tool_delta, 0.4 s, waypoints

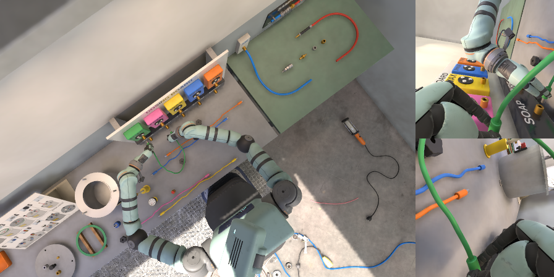R -221 1263 102, -28 90 35, -79 0 -62, 3, tips 13 28 104, 14 48 105, 5 38 52. L -314 1130 32, -10 77 63, -78 33 -53, 2, tips 11 -29 105, 14 -48 106, 6 -38 53. Base. Camera 1323, -1 100 6, 100 1 0

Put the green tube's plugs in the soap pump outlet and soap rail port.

R493501501499498499497t501511497i501490497m500500500 L494500504499500500498t504486496i502511496m500500500 B500500500
